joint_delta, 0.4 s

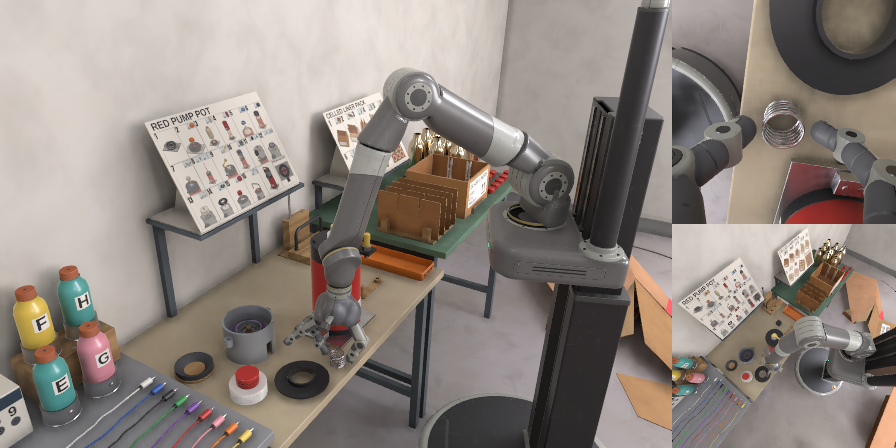R joints -20 52 5 110 -21 20 45, 516 194 40, 3 -1 -100, 98 -21 3, 48, tips 0 -37 176, 30 124 157, 0 34 178, -30 124 157. Torso joints 781. Base. Camera 287 1308 930, 18 -89 -42, -98 -20 -1

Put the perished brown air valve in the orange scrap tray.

R520443521513487554479475t500512500i500500500m500488500r500501500 B500500500
